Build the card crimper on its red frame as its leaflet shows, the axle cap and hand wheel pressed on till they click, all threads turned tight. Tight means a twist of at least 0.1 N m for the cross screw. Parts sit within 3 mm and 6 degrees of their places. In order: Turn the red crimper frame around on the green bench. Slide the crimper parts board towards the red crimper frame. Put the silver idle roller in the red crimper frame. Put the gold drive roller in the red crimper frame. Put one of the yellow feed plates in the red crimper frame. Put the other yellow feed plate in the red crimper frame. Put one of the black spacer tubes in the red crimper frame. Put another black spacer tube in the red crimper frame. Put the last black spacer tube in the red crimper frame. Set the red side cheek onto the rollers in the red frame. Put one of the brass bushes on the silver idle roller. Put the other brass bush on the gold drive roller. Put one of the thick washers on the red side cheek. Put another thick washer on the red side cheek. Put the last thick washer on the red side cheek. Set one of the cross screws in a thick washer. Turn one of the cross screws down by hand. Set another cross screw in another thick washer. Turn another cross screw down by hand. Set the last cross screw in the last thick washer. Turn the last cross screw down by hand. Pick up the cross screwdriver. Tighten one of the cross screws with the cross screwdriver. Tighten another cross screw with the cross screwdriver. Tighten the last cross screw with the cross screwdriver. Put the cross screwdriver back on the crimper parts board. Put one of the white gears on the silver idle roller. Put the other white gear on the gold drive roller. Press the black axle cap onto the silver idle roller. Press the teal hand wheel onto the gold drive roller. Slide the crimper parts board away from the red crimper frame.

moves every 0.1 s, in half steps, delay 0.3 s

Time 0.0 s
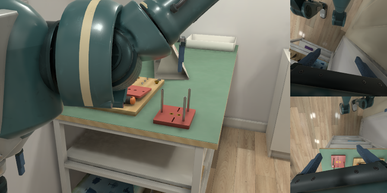C522 R509555440500600501400500509110e547481377 L393634424499600500400499509110e362603360

hold
E491503
E467511
E434521
E401532
E377540
E365544
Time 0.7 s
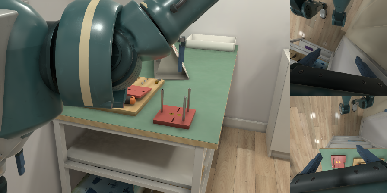C522 R509555440500600501400500509110e547481377 L393634424499600500400499509110e362603360

E368543
E385537
E416527
E451516
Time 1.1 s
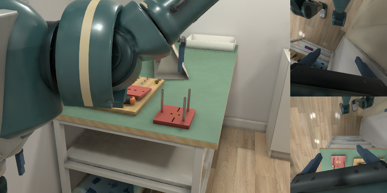C522 R509555440500600501400500509110e547481377 L393634424499600500400499509110e362603360

hold
hold
hold
hold
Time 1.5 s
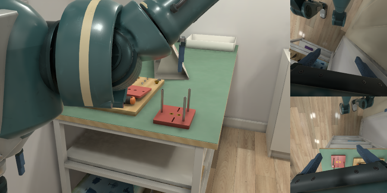C522 R509555440500600501400500509110e547481377 L393634424499600500400499509110e362603360

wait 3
R503500499500502500500
R507496499500506500500
R513494499503510499500
R520492498503514499500
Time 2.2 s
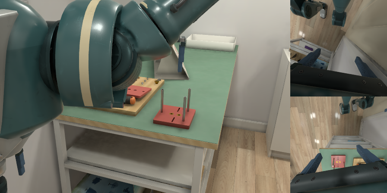C522 R509555440500600501400500510110e547481377 L393634424499600500400499509110e362603360

R526490496503520499500
R533488494503526499500
R538486492504530502500e509502467
R541486489504534502500
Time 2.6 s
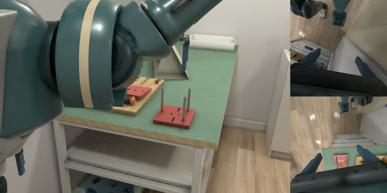C522 R512554439501600502402500518110e548481375 L393634424499600500400499509110e362603360

R542486487504536502500
R545486486506540502500
R546488483505544504500
R546490478504546506500
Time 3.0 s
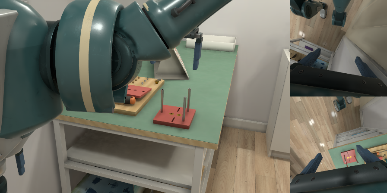C522 R521550437501600505409499541110e550482368 L393634424499600500400499509110e362602360

R544494477503548508500
R542498478502550510500
R538502477502550512500
R533504479501552513500e515540463
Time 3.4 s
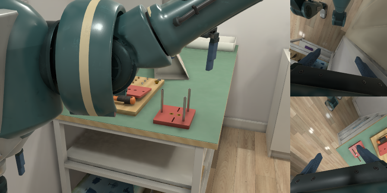C522 R531548433498600509428493569110e554487358 L393634424499600500400499509110e362602360

R528508479498552516500e518548468
R520514482497550518500e517550475
R514518486497548518500e515552480
R506520490495546517500e515558489
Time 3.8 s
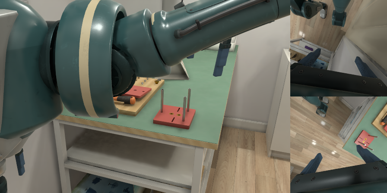C522 R539548428492599512461486591110e558494349 L393634424499600500400499509110e362603360

R500520494492544518500e514556497
R493520501490542518500e513552505
R487520505489538517500e512552514
R481518509488536514500e511552520
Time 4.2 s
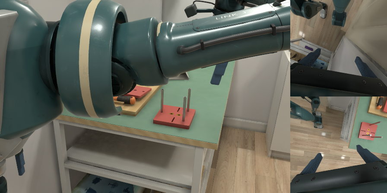C522 R542552425482597514498486599110e561506344 L393634424499600500400499509110e362603360

R478514512488534512500e510548528
R472512516486532512500e509540534
R470508520485530509500e505532539
R470506520485526505500e504526543
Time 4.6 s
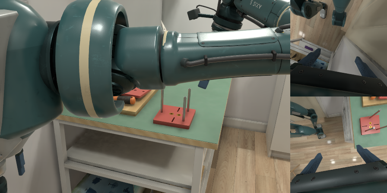C522 R539556427474596512528496596110e564517347 L393634424499600500400499509110e362603360

R470502520486524503500e502522546
R471496523487524501500e500512548 Le499498497
R472492521486524496500e498502547 Le500502500
R474488521488524493500e497494549
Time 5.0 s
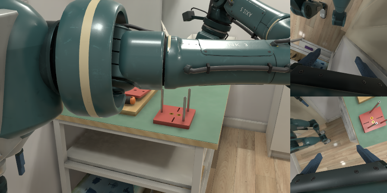C522 R532558431470595508547508588110e565525355 L393634424499600500400499509110e362602360

R476486520489522491500e494490545 Le500502500
R480486518489520489500e492488540
R482482516492520488500e493484538
R486482514495520487500e491476533
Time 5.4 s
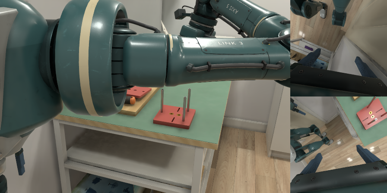C522 R526556436474596503563514577110e564526365 L393634424499600500400499509110e362602360

R490482513495520487500e494478526
R494480510495518485500e491476527
R494482508497516486500e493478523
R494482508498516488500e492476518
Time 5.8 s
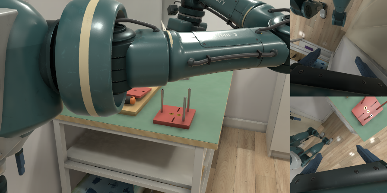C522 R523553439483599501575512565110e563522374 L393634424499600500400499509110e362602360

R498484506498514488500e494480515
R500486506500512489500e492480514
R500488504499510491500e494480510
R501490503500510494500
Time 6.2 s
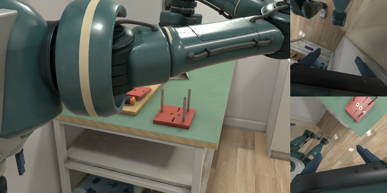C522 R522549441493600500584506555110e561517379 L393634424499600500400499509110e362602360

R501492503500508494500
hold
hold
R500498500
